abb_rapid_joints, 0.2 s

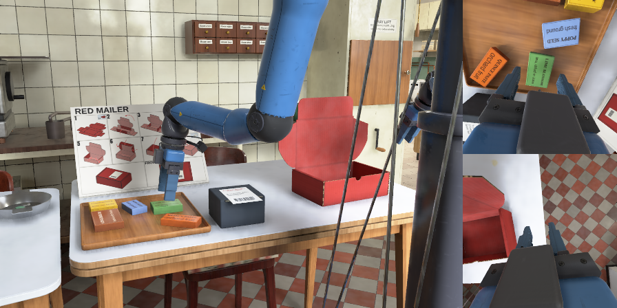R joints 24 -6 116 17 -83 -32, 477 -324 920, 52 9 -85, 16 -99 0, 36. L joints 30 8 88 -9 -91 65, 429 457 819, -1 17 -99, 100 9 0, 76. Torso joints 736. Base. Camera -668 563 1165, 94 -25 -22, -26 -97 0
T_ROB_R: MoveAbsJ [24.5,-6.2,116.3,17.2,-83.2,-31.9], vmax, fine, tool0;
T_ROB_R: g_MoveTo 35.6;
T_ROB_L: MoveAbsJ [30.0,7.8,87.7,-8.9,-91.2,64.6], vmax, fine, tool0;
T_ROB_L: g_MoveTo 76.5;
Set_torso [736.3];
Set_base [0.0,0.0,0.0];

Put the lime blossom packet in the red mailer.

T_ROB_R: MoveAbsJ [24.6,-6.3,116.5,17.2,-83.4,-32.0], vmax, fine, tool0;
Set_base [0.0,-0.1,0.0];
